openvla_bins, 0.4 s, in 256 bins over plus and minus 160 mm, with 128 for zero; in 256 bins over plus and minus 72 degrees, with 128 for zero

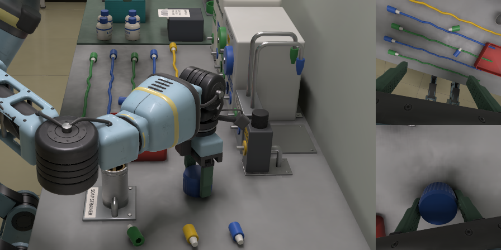R 20 114 1262, -2 88 48, 42 44 -79, 60. L -155 -336 1543, -4 88 48, 17 48 -86, 110. Camera 721, 3 -88 -48

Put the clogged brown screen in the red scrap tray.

128 126 127 128 128 128 173 128 128 128 128 128 128 255
